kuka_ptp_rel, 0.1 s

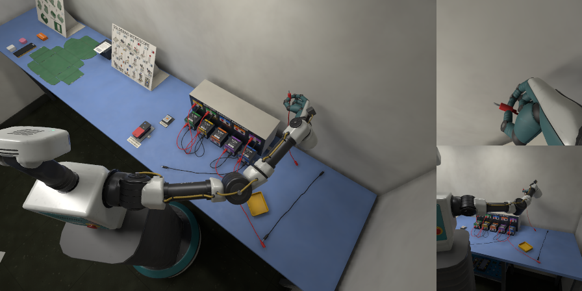R joints 35 76 53 116 -53 35, 500 -689 445, 72 68 -16, 67 -74 -10, 1, tips 18 35 106, 19 56 108, 7 45 63, -10 43 56, -22 42 51. Torso joints 442. Base. Camera -184 -502 1207, 48 9 -87, 13 -99 -3

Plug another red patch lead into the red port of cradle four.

PTP_REL {A1 1.68, A2 -0.19, A3 0.65, A4 0.34, A5 -6.82, A6 0.26}
GRIP(0.0)
